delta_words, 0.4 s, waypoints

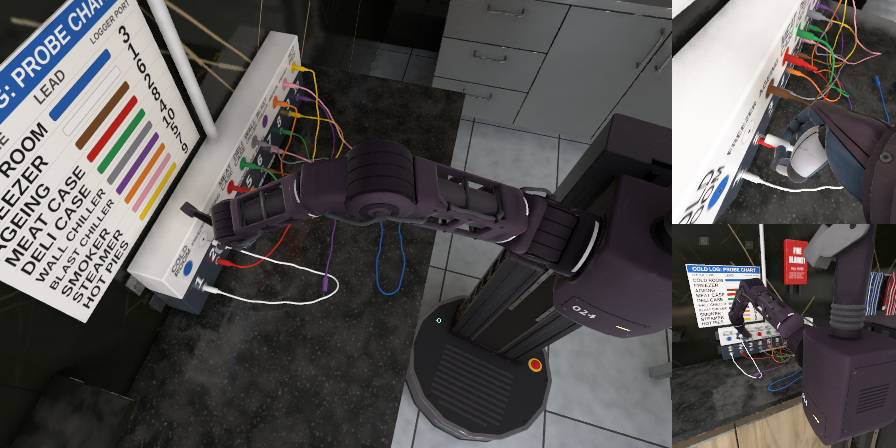R -254 747 376, -52 82 -23, 32 44 84, 2, tips 15 28 91, 15 47 92, 6 38 53, -9 36 47, -18 35 43. Base. Camera 903, -3 87 50, 100 3 0

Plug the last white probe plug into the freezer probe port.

R left 2 down 1 away 1 ccw 2 tipright 1 close 2t501507497i501493497m500500500r500500500l500500501 B500500500
